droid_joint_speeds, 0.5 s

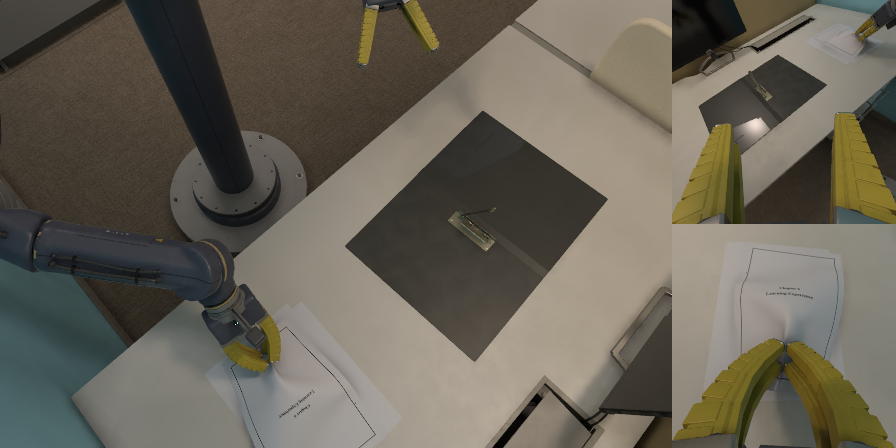R joints 58 38 -80 83 -164 64 44, 751 -269 803, 60 -1 -80, -2 -100 0, 2. L joints 11 63 -30 144 44 -67 -124, 482 265 987, 75 -33 -57, -46 -88 -9, 110. Camera 927 -243 1718, -31 25 -92, 62 78 0

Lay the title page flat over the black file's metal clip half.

[0.30, 0.11, -0.05, 0.25, -0.01, 0.18, 0.02, 0.95, 0.00, 0.00, 0.00, 0.00, 0.00, 0.00, 0.00, 0.00]
